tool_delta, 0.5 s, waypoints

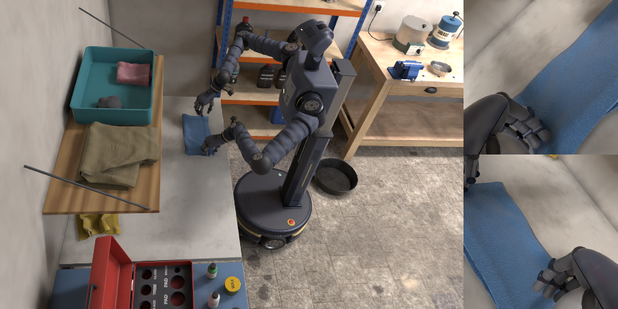R 30 1338 1527, 0 100 0, -80 0 -59, 29, tips 15 25 124, 21 69 126, 4 69 125, -13 70 121, -27 72 109. L 73 1385 1292, -6 100 0, 100 6 -3, 20, tips 15 -29 125, 21 -64 126, 4 -64 125, -12 -65 122, -28 -67 109. Base. Camera 2204, 10 73 68, 99 -13 0

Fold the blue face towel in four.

R500500500500500500501t500501501i499500499m500500500r500500500l500500500 L499494504499500500480t500492499i500511499m500509500r500510500l500509500 B500500500
